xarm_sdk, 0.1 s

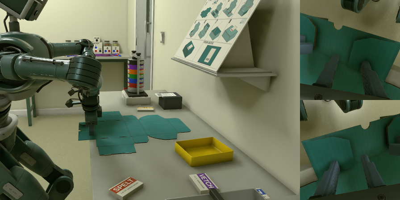R 308 -61 29, 1 41 -91, -1 91 41, 40. L 308 51 30, 0 -43 -91, 0 91 -43, 40. Base. Camera 289 -1225 464, 22 94 -26, 97 -23 2
right.set_servo_cartesian([308.0, -61.0, 29.3, 155.6, 0.6, -179.5])
right.set_gripper_position(307)
left.set_servo_cartesian([308.1, 51.1, 30.5, -154.8, 0.2, -179.9])
left.set_gripper_position(311)
base.move(0.0, 0.0, 0.0)

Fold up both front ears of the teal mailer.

right.set_servo_cartesian([307.7, -67.8, 38.4, 155.4, 0.2, -179.5])
right.set_gripper_position(311)
left.set_servo_cartesian([308.5, 57.9, 38.6, -154.9, -0.2, -179.9])
left.set_gripper_position(314)
